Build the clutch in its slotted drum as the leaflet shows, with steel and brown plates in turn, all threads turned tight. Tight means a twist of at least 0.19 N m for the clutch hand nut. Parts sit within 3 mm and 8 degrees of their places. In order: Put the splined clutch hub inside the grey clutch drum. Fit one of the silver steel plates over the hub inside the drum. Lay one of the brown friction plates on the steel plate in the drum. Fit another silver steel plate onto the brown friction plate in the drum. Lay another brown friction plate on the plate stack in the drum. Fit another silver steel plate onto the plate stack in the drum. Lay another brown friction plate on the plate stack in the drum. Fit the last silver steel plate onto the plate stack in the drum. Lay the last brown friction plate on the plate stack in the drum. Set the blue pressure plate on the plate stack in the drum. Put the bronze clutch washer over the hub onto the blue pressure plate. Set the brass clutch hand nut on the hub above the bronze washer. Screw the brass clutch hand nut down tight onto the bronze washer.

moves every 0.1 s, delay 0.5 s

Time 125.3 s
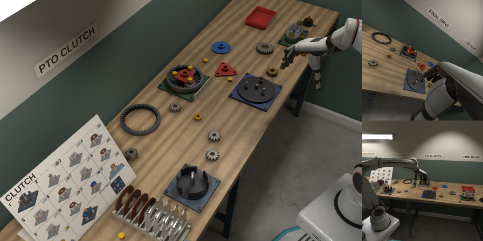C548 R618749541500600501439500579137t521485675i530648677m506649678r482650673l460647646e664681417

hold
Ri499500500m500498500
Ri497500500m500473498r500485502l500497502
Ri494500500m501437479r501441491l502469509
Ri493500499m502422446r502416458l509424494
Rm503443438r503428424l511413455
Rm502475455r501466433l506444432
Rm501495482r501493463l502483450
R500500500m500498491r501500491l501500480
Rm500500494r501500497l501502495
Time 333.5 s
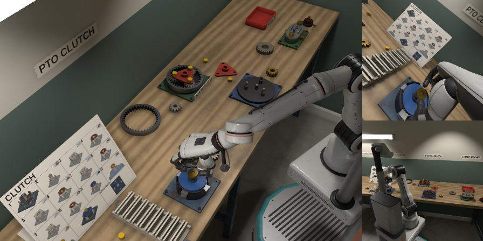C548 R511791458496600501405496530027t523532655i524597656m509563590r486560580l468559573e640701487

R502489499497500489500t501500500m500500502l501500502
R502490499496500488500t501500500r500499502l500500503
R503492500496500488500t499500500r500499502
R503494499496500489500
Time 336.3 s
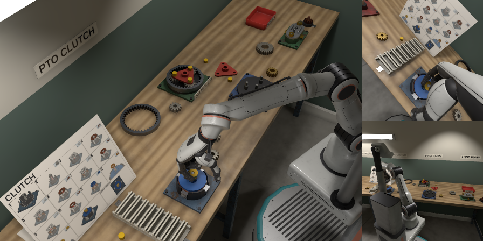C548 R519784450536593488411537527053t521514676i526614678m509562605r486557593l470555585e626707484

R517500484i499486501
R508500477i501489501
R499500474i502493500
R489501479i502500500
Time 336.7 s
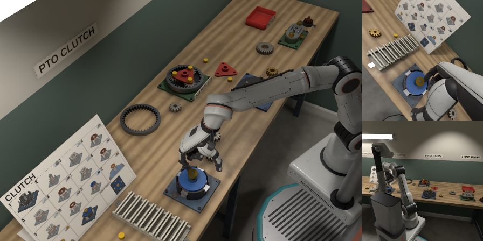C548 R523785460535593488411537528062t521513676i521631677m509562605r486557593l470555585e630704488

R483501487i502504500
R481501498i502507500
R482500509i501509500
R488500519i500509500
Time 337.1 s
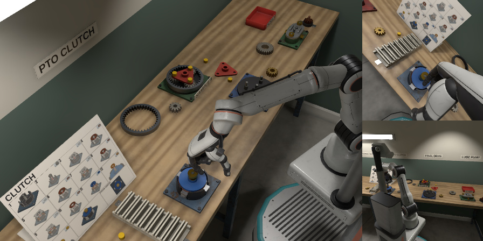C548 R528785453534593488412536529053t521513676i519612678m509562605r486557593l470555585e635702488

R495500525i498511500
R504500529i497512500
R512501531i492512499
R522503519i492496500
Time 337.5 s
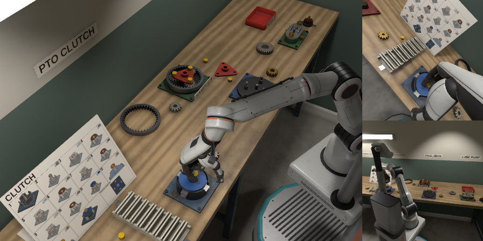C548 R521785448535593489412537528052t521514676i523611678m509562605r486557593l470555585e628706484

R524501501i495490500
R519500489i499491501
R513500481i501490501
R504500476i502492501
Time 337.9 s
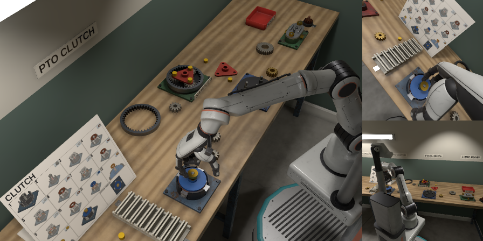C548 R519784456534593489410536526062t521514676i526632677m509562605r486557593l470555585e627706486

R494500473i502495500
R485501481i502502500
R481501492i502505500
R481501504i502507500
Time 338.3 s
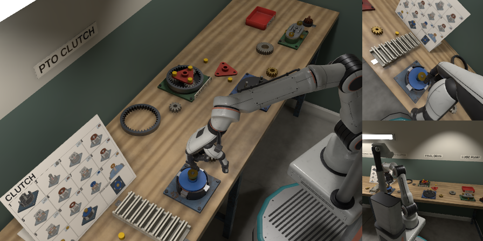C548 R528785458534593488412536529059t521513676i517624677m509562605r486557593l470555585e635702489

R484501514i501509500
R491500523i500511500
R499500528i498512500
R509500529i496510500
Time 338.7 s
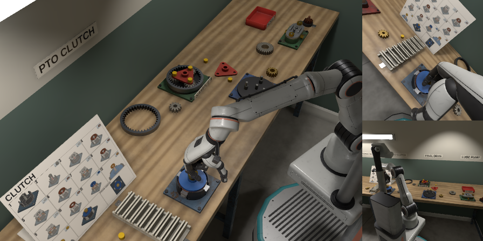C548 R524785448535593489412537529052t521514676i521611678m509562605r486557593l470555585e631705485

R519501523i495498500
R523501507i496490500
R522501494i497487500
R516500484i498486501
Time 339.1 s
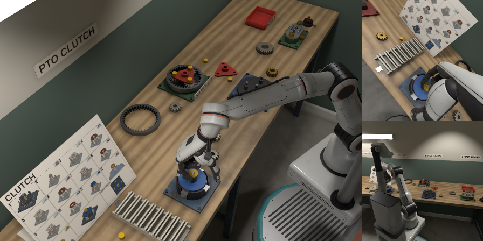C548 R519785451535593488411537526056t521514676i528620678m509562605r486557593l470555585e626707485

R509499477i501488501
R499500475i502492501
R490501478i502499500
R484501488i502503500
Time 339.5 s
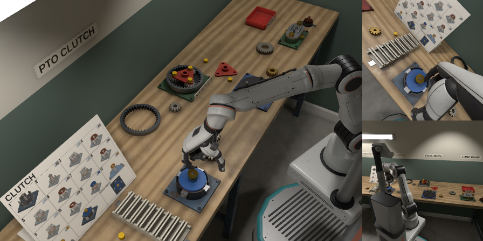C548 R525785460535593488411537528061t521513676i520629677m509562605r486557593l470555585e633703489

R480501497i502506500
R482501509i501508500
R486500518i500510500
R489500522i498512500
